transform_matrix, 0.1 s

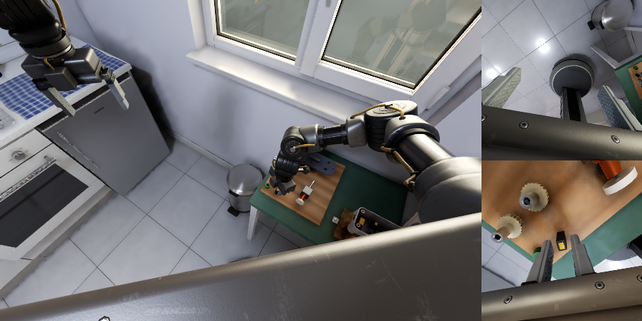R 438 -227 45, 0 0 -100, -97 -25 0, 26. L 531 253 481, 0 0 -100, 0 -100 0, 110. Base. Camera 120 -12 799, 54 -10 -84, -18 -98 0
right matrix: 0.247 -0.969 -0.001 0.438 -0.969 -0.247 -0.004 -0.227 0.004 0.002 -1.000 0.045; gripper: 0.026
left matrix: 1.000 0.000 -0.001 0.531 0.000 -1.000 -0.001 0.253 -0.001 0.001 -1.000 0.481; gripper: 0.110
base: 0.000 0.000 0.000

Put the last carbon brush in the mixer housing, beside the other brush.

right matrix: 0.247 -0.969 0.003 0.438 -0.969 -0.247 -0.003 -0.227 0.003 -0.002 -1.000 0.038
left matrix: 1.000 0.000 0.000 0.531 0.000 -1.000 -0.001 0.253 0.000 0.001 -1.000 0.481
